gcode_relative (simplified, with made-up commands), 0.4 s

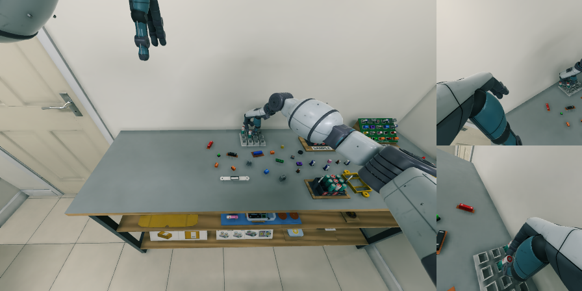R 899 -203 72, 0 0 -100, 74 67 0, 6, tips 22 40 154, 24 77 155, 9 55 93. L 656 159 553, 0 0 -100, -100 0 0, 119, tips 21 14 152, 30 -130 154, 6 -130 154. Base. Camera 187 -1 647, 72 -1 -70, -2 -100 0

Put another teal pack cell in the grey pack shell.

T1 G91 G1 X0.0 Y0.0 Z0.0 A0.0 B0.0 C0.0 S0.0
T1 M100 (thumb) 1.5 12.0 -4.3
T1 M100 (index) 2.1 -13.3 -4.2
T1 M100 (middle) 0.0 -1.0 -4.1
